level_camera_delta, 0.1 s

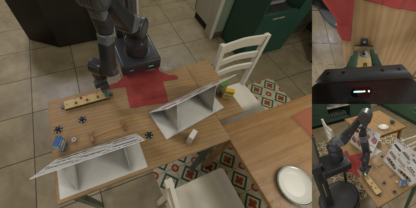R -264 932 669, 0 100 0, 48 0 -88, 36. Base. Camera 1770, 4 84 54, 100 -4 0

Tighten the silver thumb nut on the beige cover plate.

R500500500500495500464
